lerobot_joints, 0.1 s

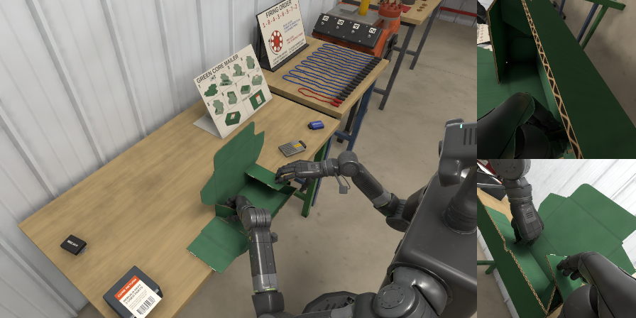R joints 13 14 -7 126 35 -66 -18, 477 -123 879, 45 22 -87, 68 54 49, 96, tips 15 -9 124, 21 105 124, 4 102 125, -12 102 121, -28 101 104. L joints 44 23 -44 97 27 -61 -41, 593 87 821, 63 27 -73, -31 95 9, 0, tips 14 -38 124, 21 -50 125, 3 -49 124, -13 -47 121, -27 -47 109. Torso joints 248. Base. Camera 152 605 1796, 43 -56 -71, -79 -61 0
{"right_j1.pos": 12.8, "right_j2.pos": 14.3, "right_j3.pos": -6.5, "right_j4.pos": 126.3, "right_j5.pos": 35.0, "right_j6.pos": -66.2, "right_j7.pos": -18.1, "right_grip.pos": 100, "right_thumb_x.pos": 14.9, "right_thumb_y.pos": -8.7, "right_thumb_z.pos": 124.0, "right_index_x.pos": 20.9, "right_index_y.pos": 104.8, "right_index_z.pos": 124.3, "right_middle_x.pos": 3.7, "right_middle_y.pos": 102.2, "right_middle_z.pos": 125.1, "right_ring_x.pos": -12.4, "right_ring_y.pos": 102.3, "right_ring_z.pos": 121.4, "right_little_x.pos": -27.9, "right_little_y.pos": 100.9, "right_little_z.pos": 104.2, "left_j1.pos": 43.8, "left_j2.pos": 22.5, "left_j3.pos": -43.8, "left_j4.pos": 96.6, "left_j5.pos": 27.2, "left_j6.pos": -61.2, "left_j7.pos": -41.4, "left_grip.pos": 0, "left_thumb_x.pos": 14.3, "left_thumb_y.pos": -37.5, "left_thumb_z.pos": 124.1, "left_index_x.pos": 20.8, "left_index_y.pos": -50.1, "left_index_z.pos": 125.4, "left_middle_x.pos": 3.1, "left_middle_y.pos": -48.5, "left_middle_z.pos": 124.3, "left_ring_x.pos": -12.5, "left_ring_y.pos": -46.9, "left_ring_z.pos": 120.7, "left_little_x.pos": -27.2, "left_little_y.pos": -47.5, "left_little_z.pos": 108.5, "t1.pos": 247.8, "forward.pos": 0.0, "left.pos": 0.0, "turn_left.pos": 0.0}

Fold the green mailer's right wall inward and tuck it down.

{"right_j1.pos": 10.7, "right_j2.pos": 10.3, "right_j3.pos": -12.2, "right_j4.pos": 129.3, "right_j5.pos": 15.7, "right_j6.pos": -65.1, "right_j7.pos": -6.1, "right_grip.pos": 99, "right_thumb_x.pos": 15.1, "right_thumb_y.pos": -8.3, "right_thumb_z.pos": 123.8, "right_index_x.pos": 21.1, "right_index_y.pos": 101.5, "right_index_z.pos": 125.1, "right_middle_x.pos": 3.7, "right_middle_y.pos": 102.0, "right_middle_z.pos": 125.1, "right_ring_x.pos": -12.4, "right_ring_y.pos": 101.8, "right_ring_z.pos": 121.1, "right_little_x.pos": -28.2, "right_little_y.pos": 102.3, "right_little_z.pos": 103.8, "left_j1.pos": 43.3, "left_j2.pos": 22.5, "left_j3.pos": -44.2, "left_j4.pos": 95.3, "left_j5.pos": 27.5, "left_j6.pos": -60.6, "left_j7.pos": -41.7, "left_grip.pos": 0, "left_thumb_x.pos": 18.5, "left_thumb_y.pos": -67.8, "left_thumb_z.pos": 109.9, "left_index_x.pos": 19.5, "left_index_y.pos": -33.3, "left_index_z.pos": 117.4, "left_middle_x.pos": 4.3, "left_middle_y.pos": -42.5, "left_middle_z.pos": 121.2, "left_ring_x.pos": -11.6, "left_ring_y.pos": -44.5, "left_ring_z.pos": 119.9, "left_little_x.pos": -27.1, "left_little_y.pos": -47.3, "left_little_z.pos": 108.5, "t1.pos": 247.7, "forward.pos": -0.1, "left.pos": 0.0, "turn_left.pos": 0.0}
